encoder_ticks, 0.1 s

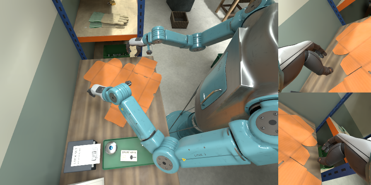R joints 35 19 -31 102 1 -76 39, 583 -177 83, 21 -2 -98, 97 -8 21, 30, tips 15 24 124, 21 69 125, 4 69 125. L joints 41 21 -31 92 13 -66 27, 622 179 85, 20 -2 -98, -98 8 -20, 50, tips 15 -15 124, 21 -79 125, 4 -80 125. Torso joints 307. Base. Camera 342 406 684, 15 -47 -87, -94 -34 2
2443,2269,1690,3212,2063,1182,2492,30,15,24,124,21,69,125,4,69,125,2509,2282,1699,3095,2196,1291,2360,50,15,-15,124,21,-79,125,4,-80,125,307,0,0,2048

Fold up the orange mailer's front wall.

2435,2267,1686,3192,2054,1206,2497,30,15,24,124,21,69,125,4,69,125,2503,2276,1695,3075,2188,1315,2362,50,15,-15,124,21,-79,125,4,-80,125,306,0,0,2048
